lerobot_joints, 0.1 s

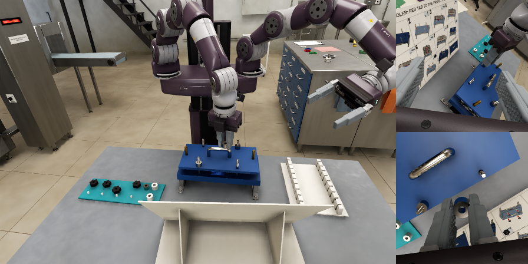R joints -31 42 20 72 7 50 52, 453 70 226, -10 4 -99, 43 90 -1, 20. L joints 41 52 6 69 -123 -92 -115, 512 329 372, 27 -88 -40, -87 -40 29, 94. Torso joints 848. Base. Camera 1075 39 651, -85 -8 -52, -7 100 -4
{"right_j1.pos": -30.8, "right_j2.pos": 42.2, "right_j3.pos": 20.0, "right_j4.pos": 71.7, "right_j5.pos": 6.7, "right_j6.pos": 50.0, "right_j7.pos": 51.6, "right_grip.pos": 22, "left_j1.pos": 40.5, "left_j2.pos": 52.0, "left_j3.pos": 6.4, "left_j4.pos": 69.3, "left_j5.pos": -122.9, "left_j6.pos": -92.4, "left_j7.pos": -115.3, "left_grip.pos": 100, "t1.pos": 848.0, "forward.pos": 0.0, "left.pos": 0.0, "turn_left.pos": 0.0}

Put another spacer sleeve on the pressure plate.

{"right_j1.pos": -34.5, "right_j2.pos": 46.8, "right_j3.pos": 18.3, "right_j4.pos": 66.9, "right_j5.pos": 7.4, "right_j6.pos": 51.3, "right_j7.pos": 54.9, "right_grip.pos": 0, "left_j1.pos": 40.5, "left_j2.pos": 51.9, "left_j3.pos": 6.4, "left_j4.pos": 69.4, "left_j5.pos": -122.9, "left_j6.pos": -92.4, "left_j7.pos": -115.3, "left_grip.pos": 99, "t1.pos": 848.0, "forward.pos": 0.0, "left.pos": 0.0, "turn_left.pos": 0.0}
